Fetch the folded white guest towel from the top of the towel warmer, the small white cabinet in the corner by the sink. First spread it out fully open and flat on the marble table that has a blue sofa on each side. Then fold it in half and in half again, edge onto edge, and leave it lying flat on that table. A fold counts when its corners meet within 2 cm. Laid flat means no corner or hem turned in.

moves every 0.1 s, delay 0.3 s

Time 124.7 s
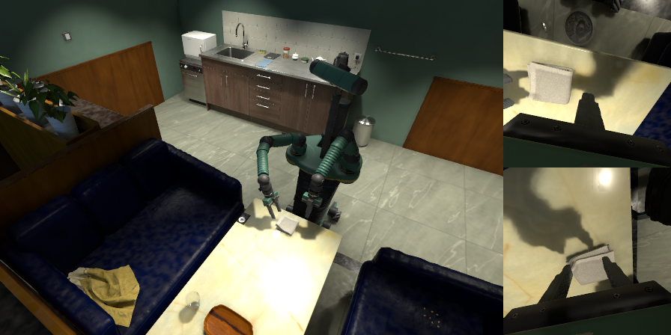C541 R540842527534591475560500580060e524763621 L585832515487597478585500447000e639721578

R511500499503506503460
R521502498507511506460
R526503498508514508460
R524503498507513508460
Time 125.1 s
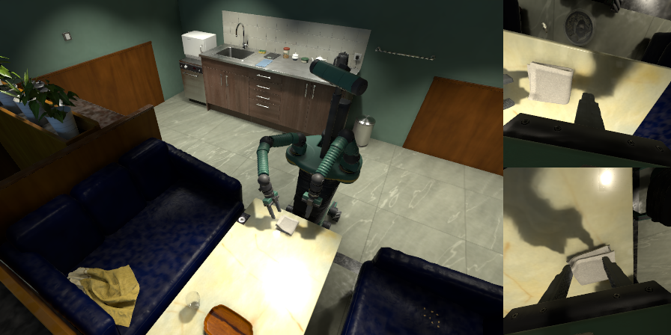C541 R540842527534591475560500580060e524763621 L585832515487597478585500447000e639721578

R519506497506511507469
R513510496505509505500
R506515495503505503500
R500517494
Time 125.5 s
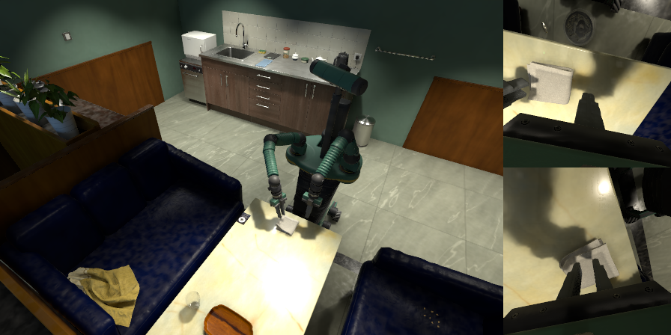C541 R550844526519596480574499567009e534754613 L586832515487597478585500447000e639721578

R495514491
R492508488
R491503486
R490500485
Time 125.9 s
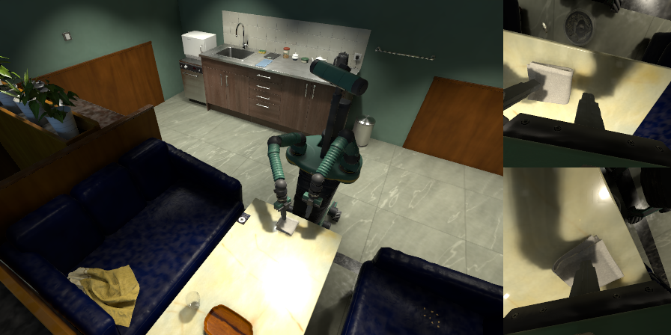C541 R551851523514597483578500562000e537758608 L586832515487597478585500447000e639721578

R490499484
R490499484
R490498484
R489497485
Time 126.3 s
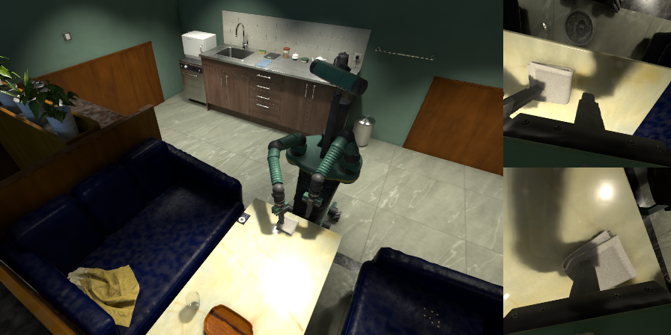C541 R547853518514597483578499562000e538762605 L586832515487597478585500447000e639721578

R491494487
R492489489
R494480496499499500500
R495474506497498499500
